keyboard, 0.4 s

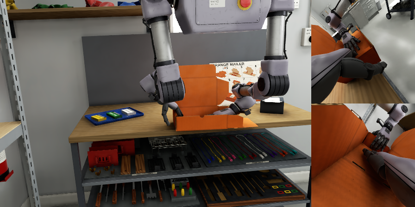R 289 457 1214, -30 95 -4, -95 -30 -3, 29, tips 55 104 74, 30 143 97, 5 154 101, -20 145 97, -44 122 85. L 58 389 1203, -2 100 0, -100 -2 -4, 37, tips 77 -31 107, 24 -83 125, 5 -83 125, -14 -84 121, -40 -101 104. Base. Camera 1214, -1 23 97, 100 4 0

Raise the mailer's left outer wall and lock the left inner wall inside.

R> x15 index 0 1 0 middle 0 -1 1 ring 0 -1 0 L> f11 x15 ring 0 -3 2 little 0 0 -1
